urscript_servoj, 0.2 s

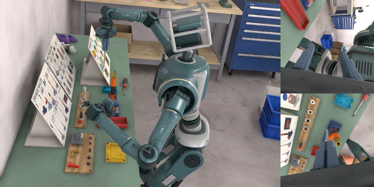R joints 127 45 -107 90 -64 101 -92, 464 -250 1149, 0 0 -100, -71 -71 0, 3. L joints 28 57 -21 111 -48 87 5, 336 173 1028, -32 -87 -36, -39 -23 89, 55. Torso joints 382. Base. Camera 168 1683 1961, 3 -87 -48, -99 -9 11
servoj([2.2237, 0.7928, -1.8630, 1.5685, -1.1255, 1.7593, -1.6036]) # right
rq_move(247) # right
servoj([0.4911, 1.0019, -0.3731, 1.9395, -0.8313, 1.5241, 0.0877]) # left
rq_move(127) # left
set_torso([0.382])
set_base([0.000, 0.000, 0.0000])

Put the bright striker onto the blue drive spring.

servoj([2.2935, 0.8131, -1.8235, 1.6620, -1.0536, 1.8125, -1.5046]) # right
rq_move(255) # right
servoj([0.4923, 1.0021, -0.3734, 1.9404, -0.8319, 1.5235, 0.0893]) # left
set_base([0.000, 0.000, -0.0001])
